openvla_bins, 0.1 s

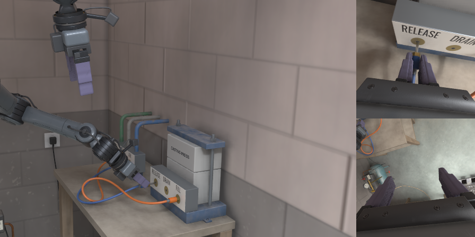R -217 -82 963, 6 90 42, 40 37 -84, 94. L -126 235 1587, 60 63 49, 49 20 -85, 17. Base. Camera 648, 3 -98 -21

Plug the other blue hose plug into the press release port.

128 128 128 128 128 128 255 132 126 130 128 128 128 0 128 128 128
